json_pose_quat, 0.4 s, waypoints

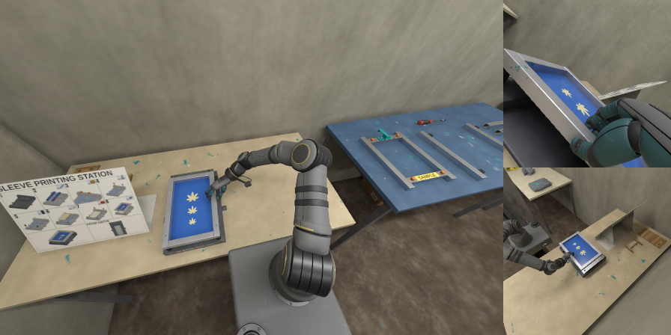R 418 213 75, -19 33 -93, -18 92 36, 14, tips 20 38 102, 17 66 106, 2 63 105. Base. Camera 15 142 737, 62 -14 -77, -22 -98 0
{"arm": {"position": [0.418, 0.213, 0.075], "rotation": [0.078, 0.105, -0.976, -0.177], "gripper": 0.014, "thumb": [0.020, 0.038, 0.102], "index": [0.017, 0.066, 0.106], "middle": [0.002, 0.063, 0.105]}, "base": [0.000, 0.000, 0.000]}

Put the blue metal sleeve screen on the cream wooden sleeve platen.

{"arm": {"rotation": [0.078, 0.105, -0.975, -0.182], "gripper": 0.064, "thumb": [0.007, 0.006, 0.103], "index": [0.016, 0.088, 0.103], "middle": [0.001, 0.091, 0.104]}}
